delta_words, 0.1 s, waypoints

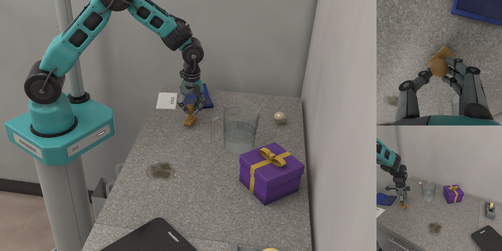R 12 801 1299, -1 100 0, 90 1 44, 20, tips 0 -17 121, 19 17 123, 0 18 123, -19 10 121. Camera 869, 0 56 83, 100 0 0

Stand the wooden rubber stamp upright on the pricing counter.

R left 11 up 20 near 2 tipaway 0 close 14t500510496i500490497m500490497r500500500
